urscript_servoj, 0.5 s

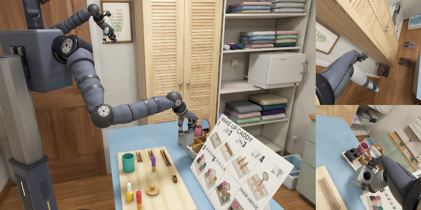R joints -26 37 45 93 -126 60 163, 328 -634 155, 0 0 -100, 95 -31 0, 52, tips 15 12 124, 24 80 125, 6 79 125, -10 43 56, -22 42 51. L joints 103 20 -71 87 67 -98 62, 590 40 577, 0 0 -100, -100 0 0, 96, tips 15 12 123, 21 -106 124, 4 -106 125, -13 -107 122, -28 -104 102. Torso joints 916. Base. Camera -603 -1008 632, 82 47 -32, 49 -87 -3
servoj([-0.4587, 0.6510, 0.7879, 1.6146, -2.1907, 1.0506, 2.8533]) # right
rq_move(116) # right
set_thumb([0.015, 0.012, 0.124]) # right
set_index([0.024, 0.080, 0.125]) # right
set_middle([0.006, 0.079, 0.125]) # right
set_ring([-0.010, 0.043, 0.056]) # right
set_little([-0.022, 0.042, 0.051]) # right
servoj([1.7968, 0.3432, -1.2402, 1.5125, 1.1620, -1.7154, 1.0739]) # left
rq_move(0) # left
set_thumb([0.015, 0.012, 0.123]) # left
set_index([0.021, -0.106, 0.124]) # left
set_middle([0.004, -0.106, 0.125]) # left
set_ring([-0.013, -0.107, 0.122]) # left
set_little([-0.028, -0.104, 0.102]) # left
set_torso([0.916])
set_base([0.000, 0.000, 0.0000])

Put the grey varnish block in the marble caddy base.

servoj([-0.0774, 0.5925, 0.8120, 1.3747, -2.5975, 1.1092, 2.9956]) # right
rq_move(156) # right
set_thumb([0.016, 0.028, 0.122]) # right
set_index([0.023, 0.074, 0.125]) # right
set_middle([0.006, 0.071, 0.124]) # right
set_little([-0.021, 0.042, 0.052]) # right
servoj([1.7972, 0.3459, -1.2388, 1.5199, 1.1635, -1.7183, 1.0777]) # left
set_base([0.000, 0.000, -0.0001])
